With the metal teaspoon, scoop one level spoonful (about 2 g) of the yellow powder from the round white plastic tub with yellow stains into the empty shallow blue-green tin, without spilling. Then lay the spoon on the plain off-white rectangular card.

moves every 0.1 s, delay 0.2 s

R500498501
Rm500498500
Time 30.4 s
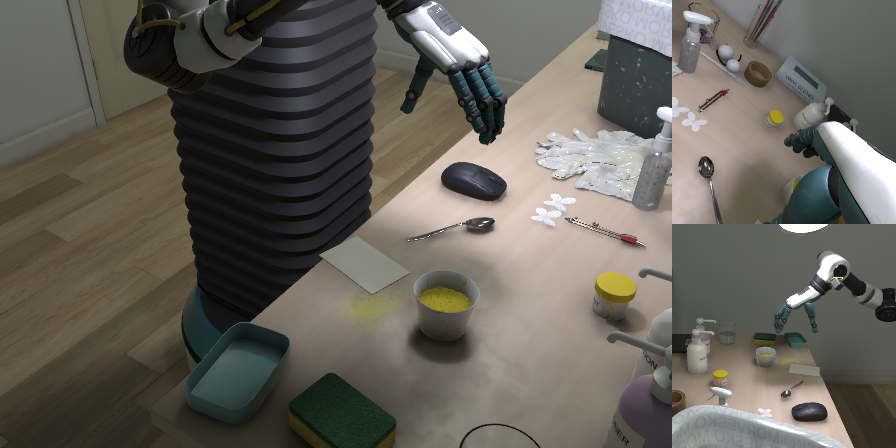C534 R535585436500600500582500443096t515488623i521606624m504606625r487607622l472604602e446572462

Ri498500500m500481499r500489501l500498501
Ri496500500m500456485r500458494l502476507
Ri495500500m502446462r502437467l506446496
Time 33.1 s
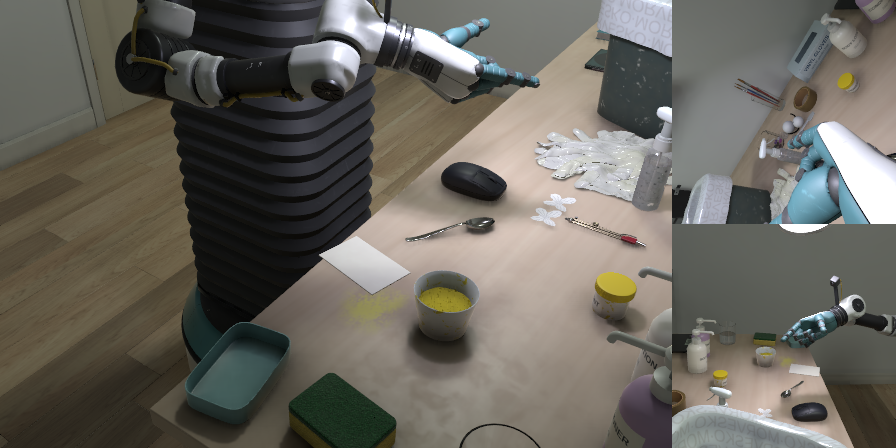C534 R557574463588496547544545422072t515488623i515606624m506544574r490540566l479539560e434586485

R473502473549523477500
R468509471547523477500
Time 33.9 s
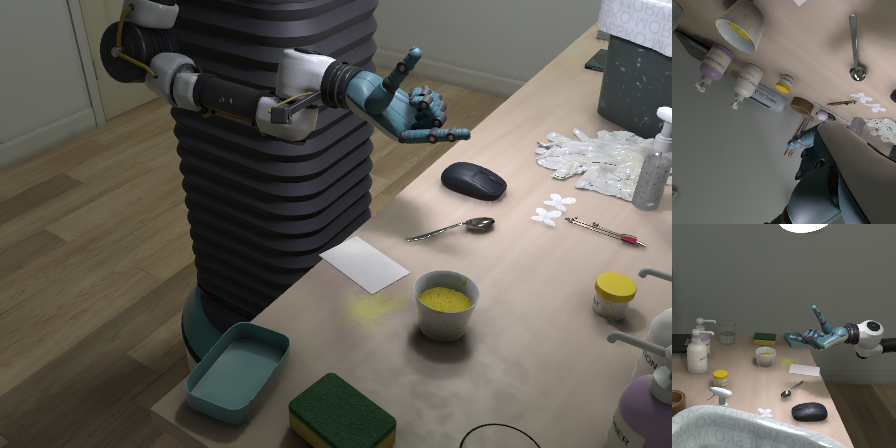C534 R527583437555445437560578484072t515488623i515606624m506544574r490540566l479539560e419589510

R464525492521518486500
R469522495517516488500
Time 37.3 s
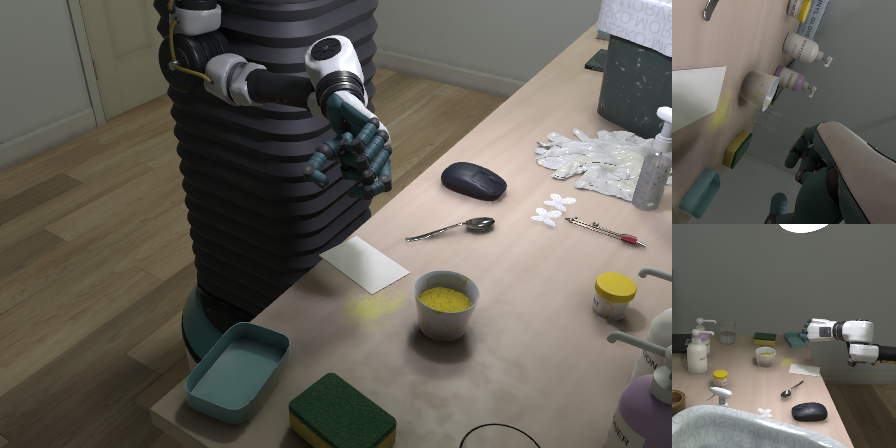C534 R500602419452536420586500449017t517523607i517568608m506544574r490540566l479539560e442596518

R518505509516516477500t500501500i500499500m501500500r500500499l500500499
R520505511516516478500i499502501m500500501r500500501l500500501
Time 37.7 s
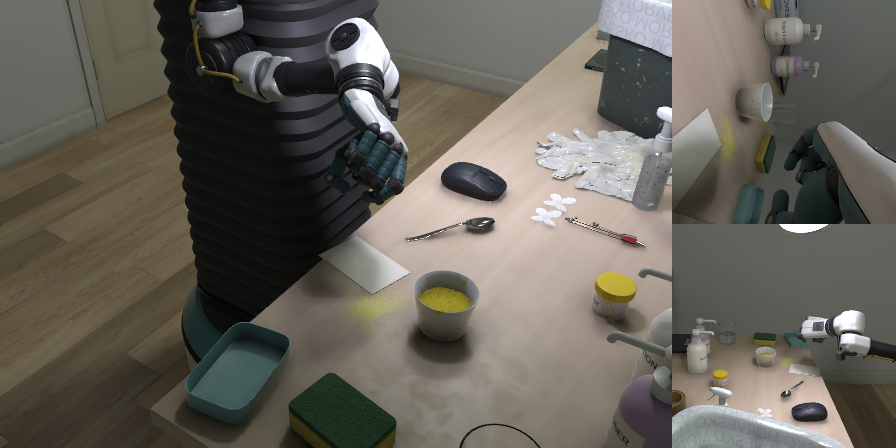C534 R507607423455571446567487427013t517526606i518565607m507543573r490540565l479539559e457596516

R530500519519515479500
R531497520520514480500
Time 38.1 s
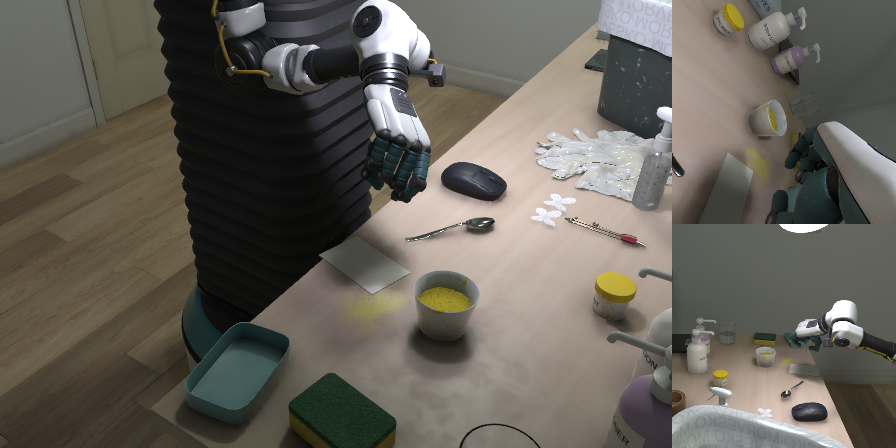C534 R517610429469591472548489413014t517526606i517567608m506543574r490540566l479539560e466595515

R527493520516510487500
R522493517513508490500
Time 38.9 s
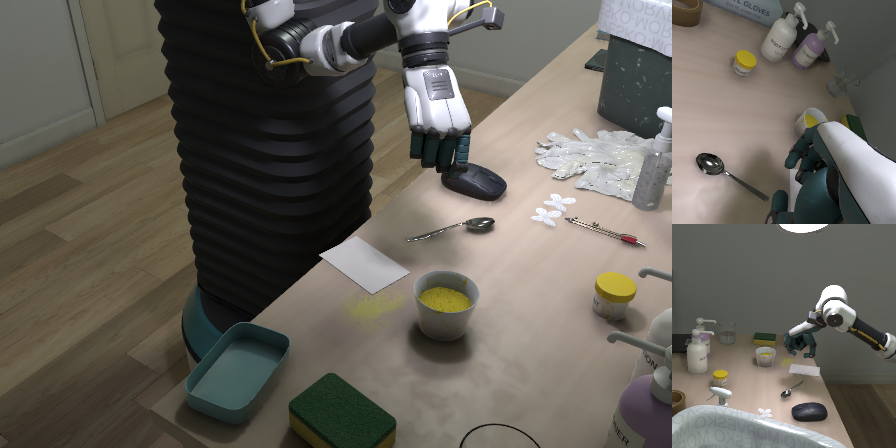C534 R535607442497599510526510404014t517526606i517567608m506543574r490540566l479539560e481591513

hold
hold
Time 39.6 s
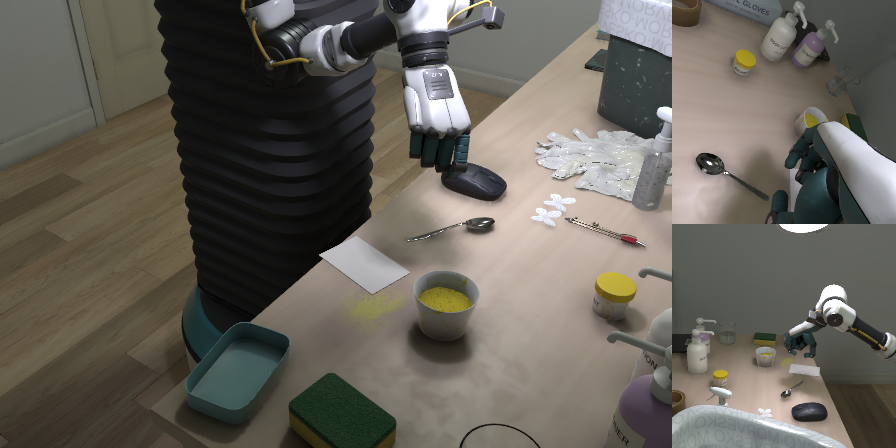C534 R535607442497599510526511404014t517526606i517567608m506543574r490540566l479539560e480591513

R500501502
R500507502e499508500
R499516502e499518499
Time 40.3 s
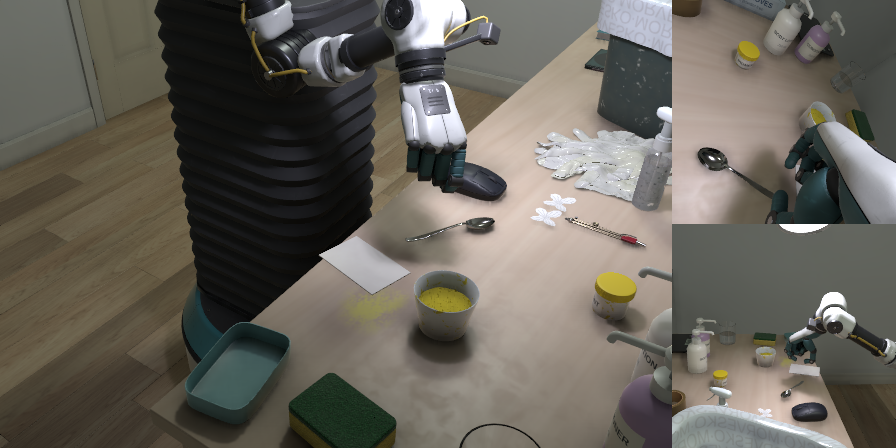C534 R534615443496599510526511404014t517526606i517567608m506543574r490540566l479539560e480600513

R500519501e502524498
R500518501e502524499
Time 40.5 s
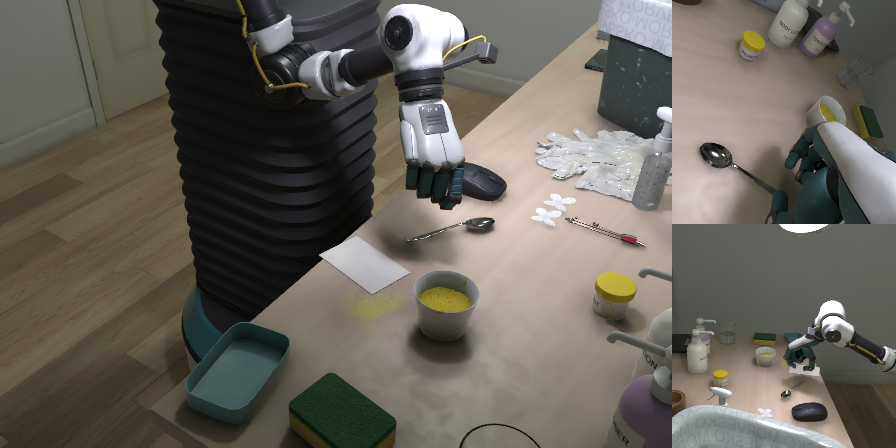C534 R534620443496599511526511404014t517526606i517567608m506543574r490540566l479539560e480602513

R500515501e504524498
R501509501e505521497
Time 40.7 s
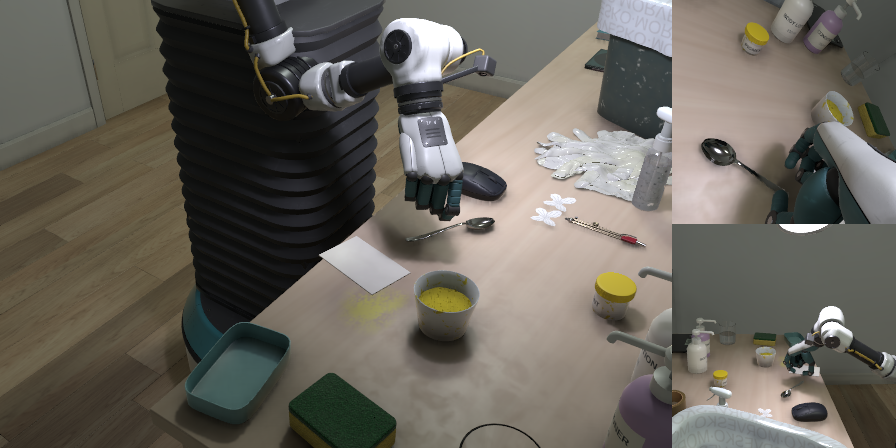C534 R534625443496599511526511404014t517526606i517567608m506543574r490540566l479539560e480610513

R501501501
hold
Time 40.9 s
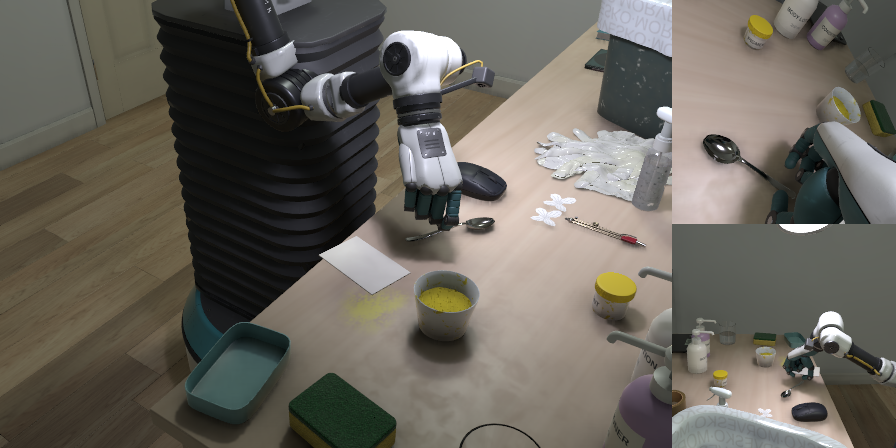C534 R534628443496599510526511404014t517526606i517567608m506543574r490540566l479539560e481612513

hold
hold
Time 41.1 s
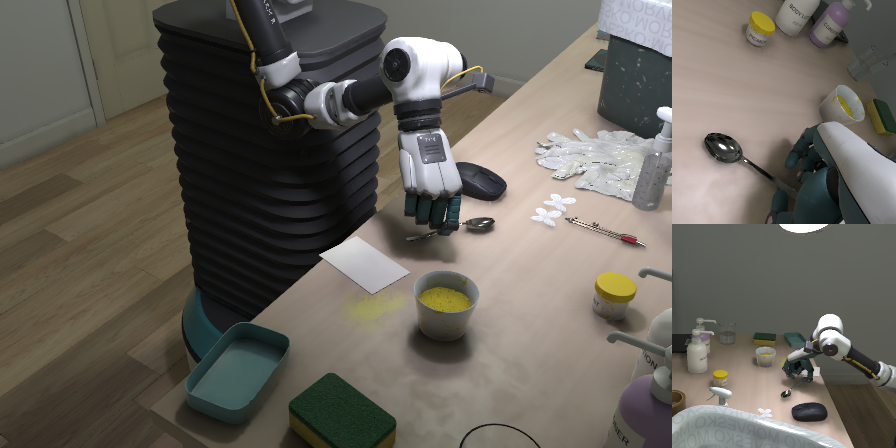C534 R535629442497599510526511404014t517526606i517567608m506543574r490540566l479539560e482615512

hold
hold
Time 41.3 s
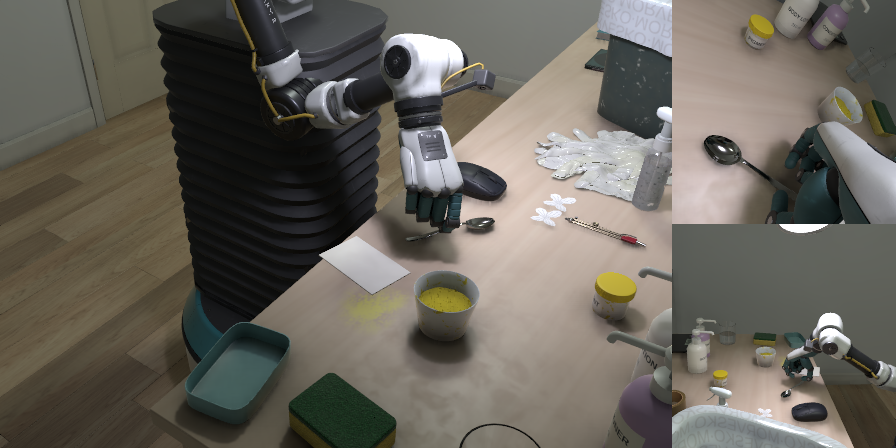C534 R535628443497599510526511404014t517526606i517567608m506543574r490540566l479539560e482615513

R499501501
R499502502500501502500
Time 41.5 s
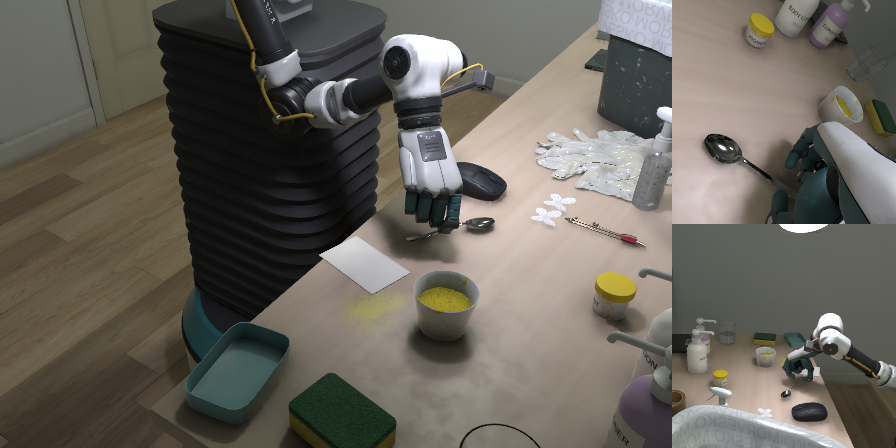C534 R535628443497599511526511404014t517526606i517567608m506543574r490540566l479539560e482615513

R499504502501502503500
R500504502501502503500
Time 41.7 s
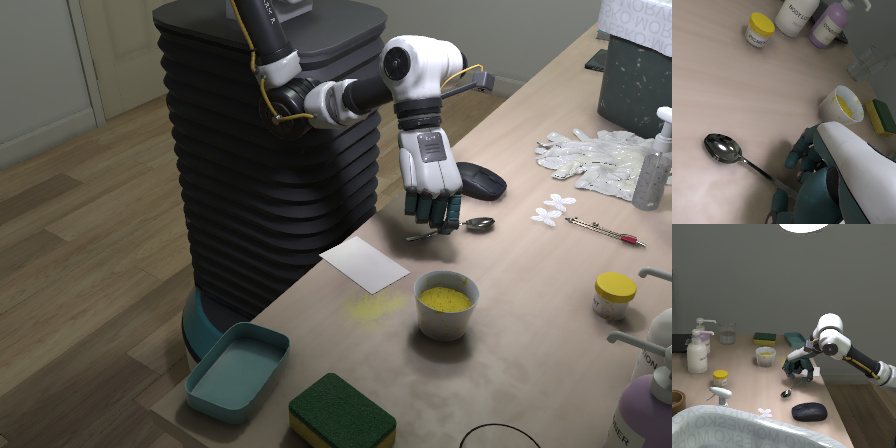C534 R534629443496599511525511404014t517526606i517567608m506543574r490540566l479539560e482615513

R500504501501502503500
R500503502500502503500
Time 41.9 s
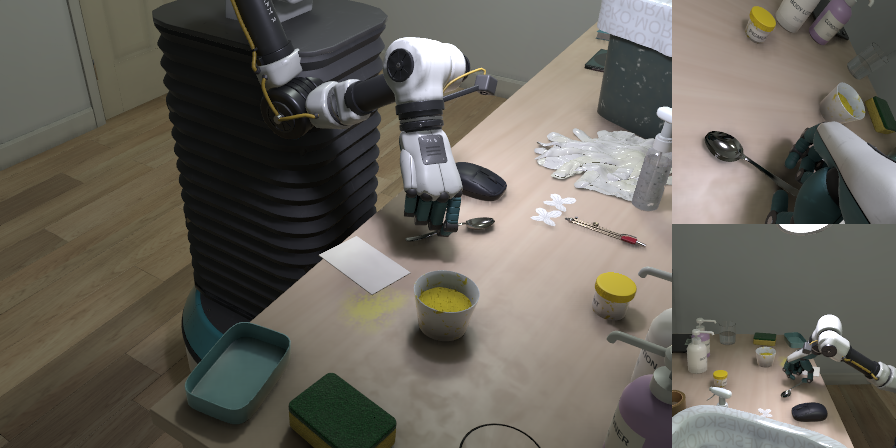C534 R534630443494599512524513404014t517526606i517567608m506543574r490540566l479539560e483614513

R500503502500502502500
R500504502500501502500
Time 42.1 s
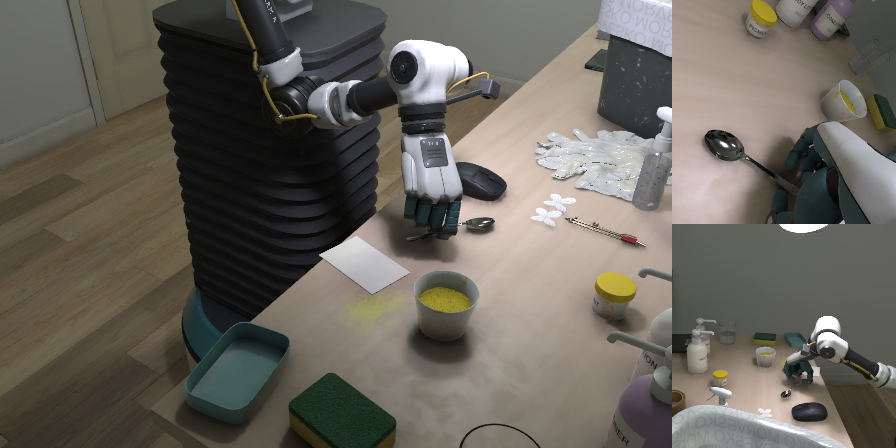C534 R534631443492599512522514403014t517526606i517567608m506543574r490540566l479539560e484614513

R499504501
R499504501
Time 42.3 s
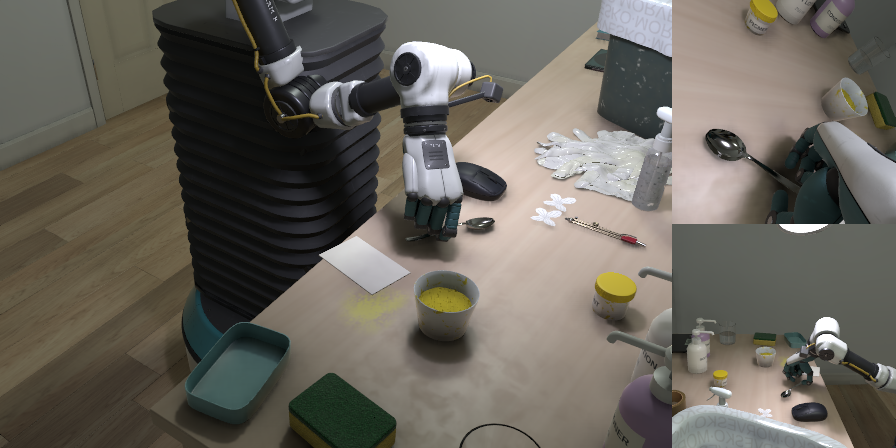C534 R534632443491599512521514403014t517526606i517567608m506543574r490540566l479539560e484614513

R499503501
R500503501
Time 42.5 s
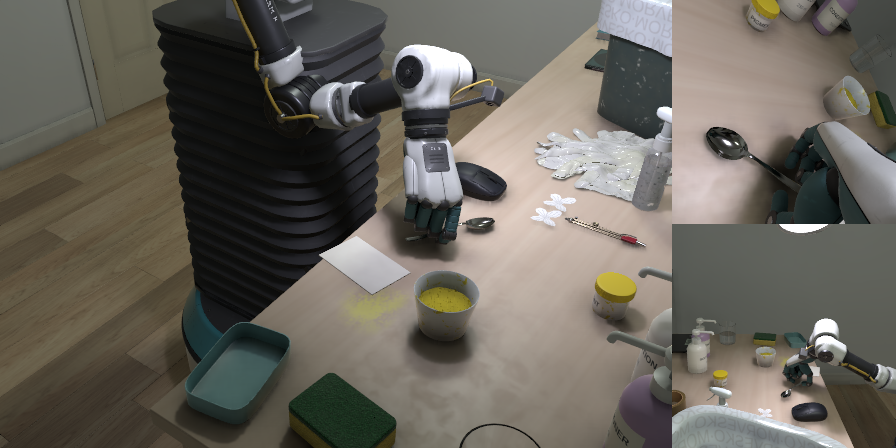C534 R534633443490599512521514403014t517526606i517567608m506543574r490540566l479539560e484614513

R500502501
R500502501
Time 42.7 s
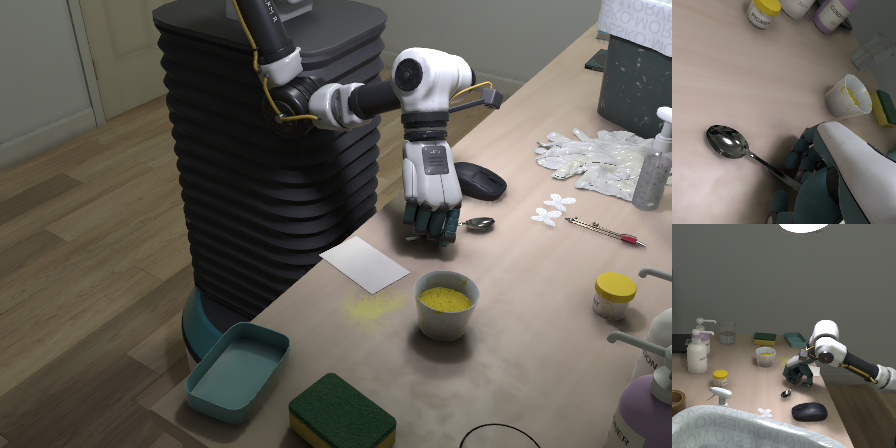C534 R534634443490599513521514403014t517526606i517567608m506543574r490540566l479539560e483614513

R500502501
R500502501
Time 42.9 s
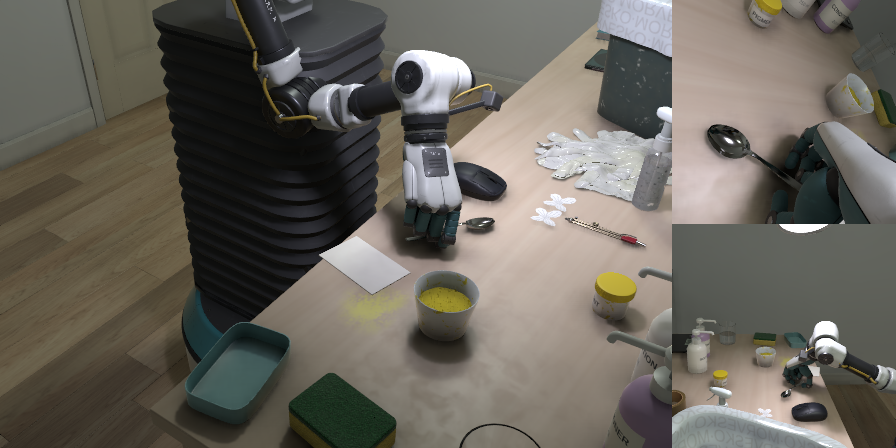C534 R534635443490599513521514403014t517526606i517567608m506543574r490540566l479539560e483614514

R500498501
Ri500501501
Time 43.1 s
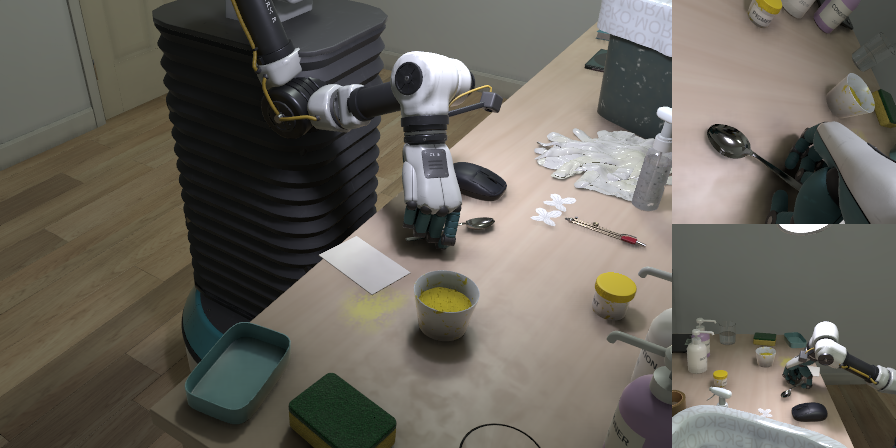C534 R534635443490599512521514403014t517526606i517567607m506543574r490540566l479539560e483614514

hold
hold
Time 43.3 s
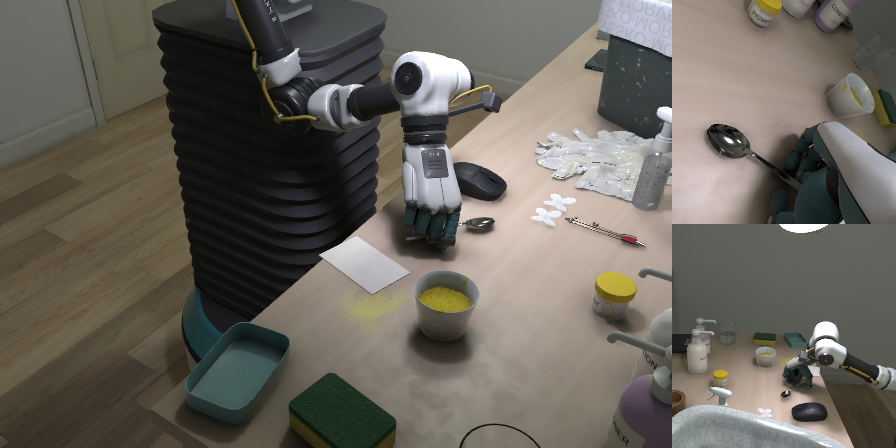C534 R534635443490599512521514403014t517526606i517567608m506543574r490540566l479539560e483614514

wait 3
R500498501
hold
hold
Rt501505500i501495500
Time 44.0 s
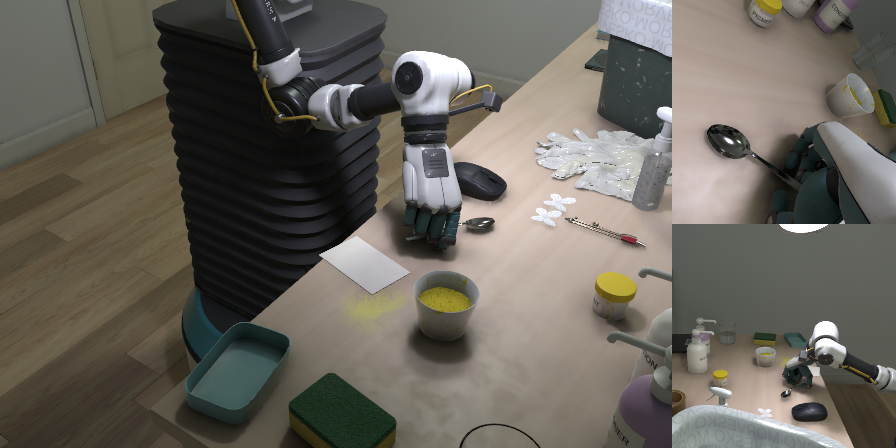C534 R534635443490599512521514403014t517526606i517568608m506543574r490540566l479539560e483614513

hold
Ri500495500
Rt500502500i500495500
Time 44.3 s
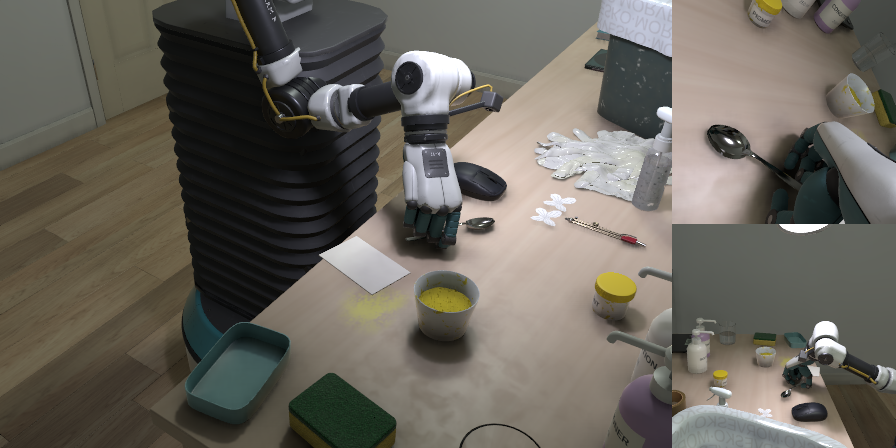C534 R534635443490599512521514403011t517528606i518565608m506543574r490540566l479539560e483614513

Ri500495500
Rt500502500i501495500
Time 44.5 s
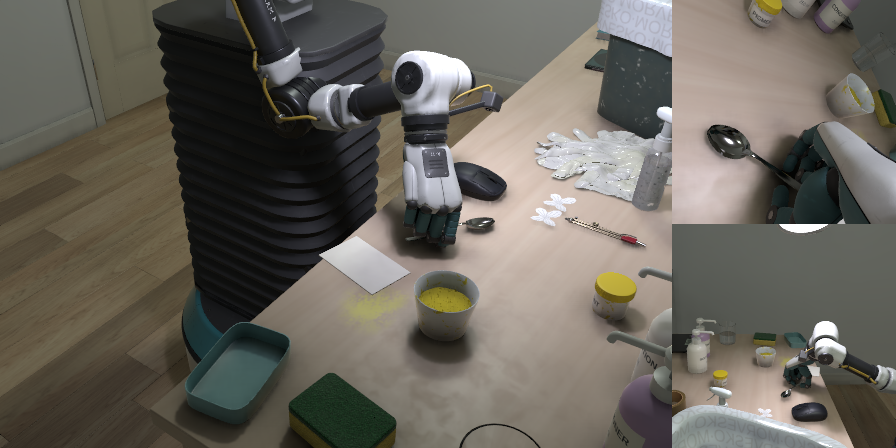C534 R534635443490599512521514403006t518531606i518562608m506543574r490540566l479539560e483614513

Rt500503500i501495500
Rt500504500i501495500
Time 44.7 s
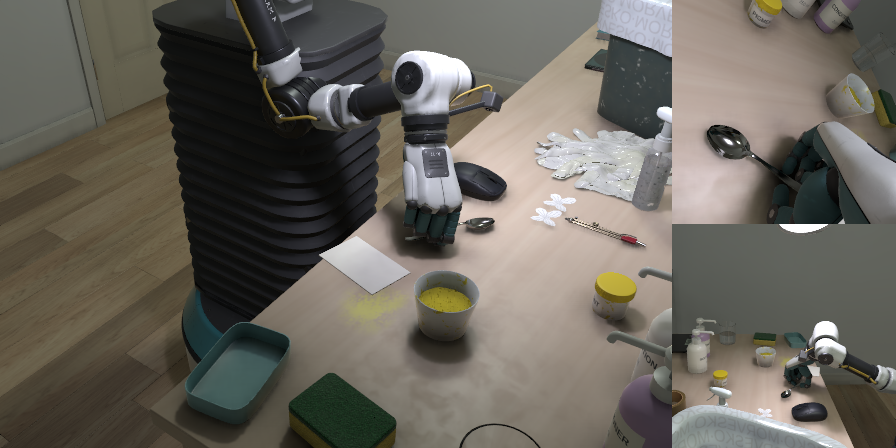C534 R534635443490599512521514403004t518532607i518558608m506543574r490540566l479539560e483614513

Rt500504500i500495500
Rt500503500i500496500
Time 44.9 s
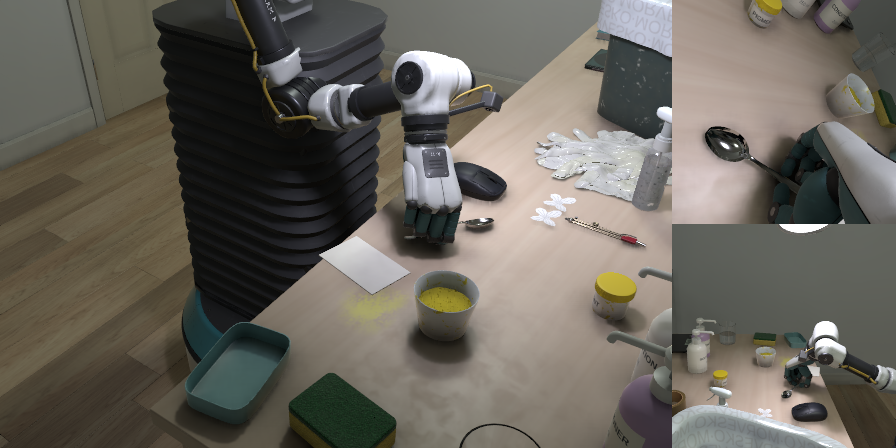C534 R534635443490599512521514403001t518534607i519556608m506543574r490540566l479539560e483614513

Rt500501500
Rt501502497i501496497m500500499r500500499l500500499
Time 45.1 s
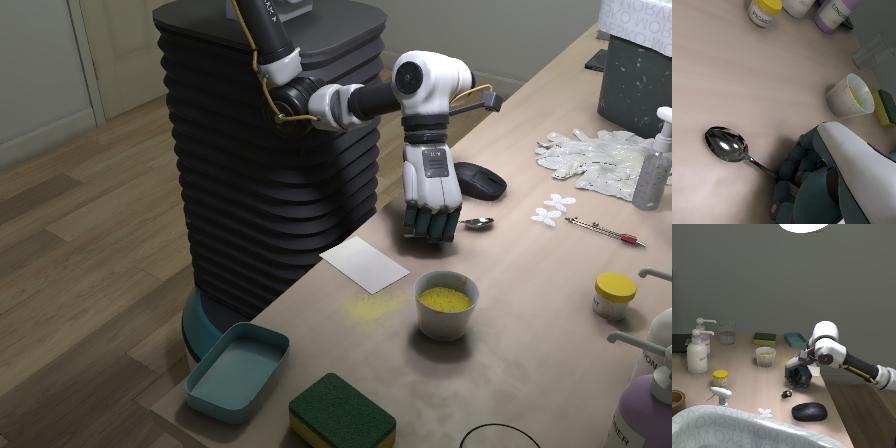C534 R534635443490599512521514403000t518536607i519553609m506543574r490540566l479539560e483614513

Rt501507495i502493494m500500497r500500497l500500497
Rt501510493i502490493m500500497l501500497
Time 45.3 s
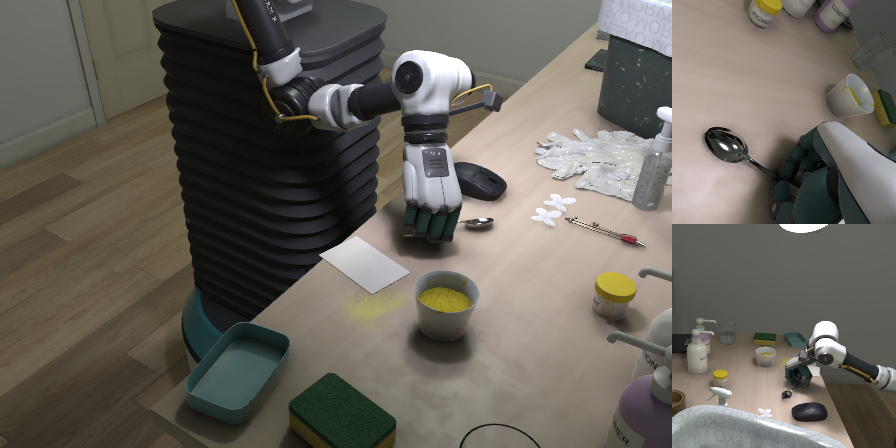C534 R534635443490599512521514403000t518535607i519552608m506543574r490540566l479539559e483614513

Ri501492495m500500497r500500497
Rt501511495i500492497m500500497r500500497l501501498
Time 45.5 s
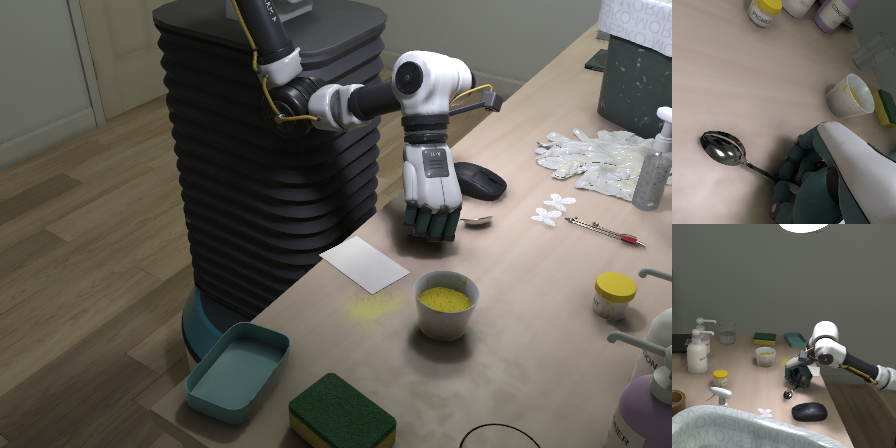C534 R534635443490599513521514403000t518536606i521550606m506543572r490540564l478539558e483614513

Rm500500497l500500498
Ri501492496m500500497r500500497l500500498
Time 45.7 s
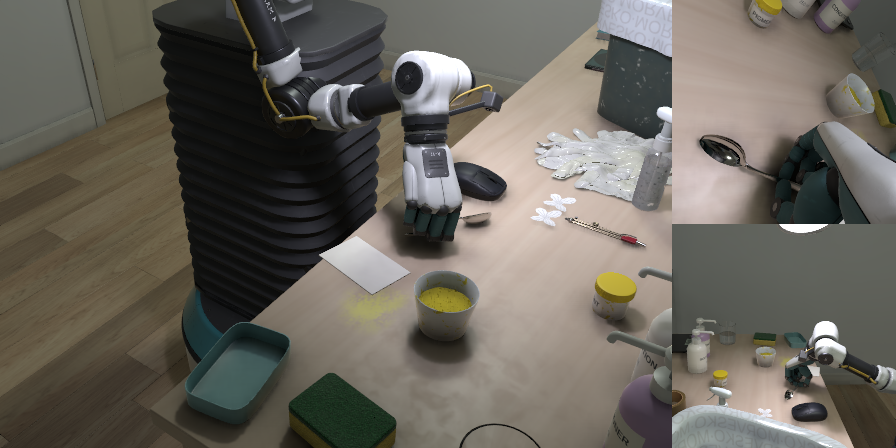C534 R534635443490599512521514403000t517537605i520550606m506543570r490540562l479540556e483614513

Rt502511494i501491495m500500497l500500498
Rm500500497r500501497l500501498
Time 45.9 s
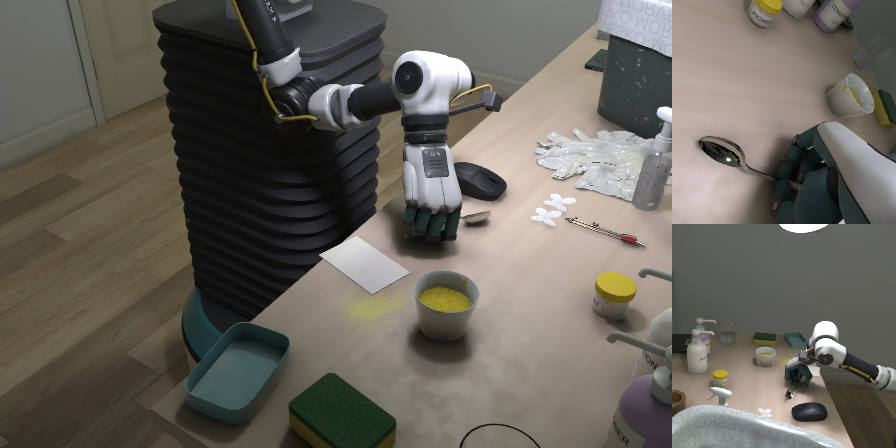C534 R534635443490599513521514403000t517537606i521550607m506543568r490540560l479540555e483614513

R499494501
R499491501m500501497r499501498l500501498
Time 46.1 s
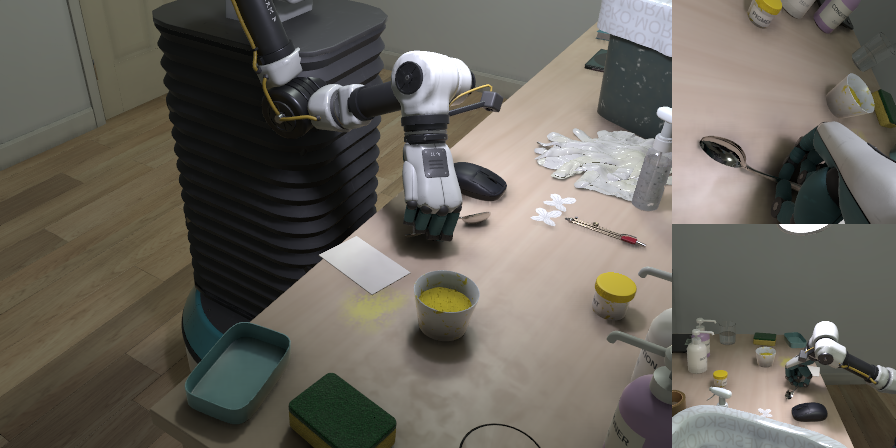C534 R534635443490599513521514403000t517537606i519550607m506543566r491540559l479540554e483614513

R500488501
R500488502
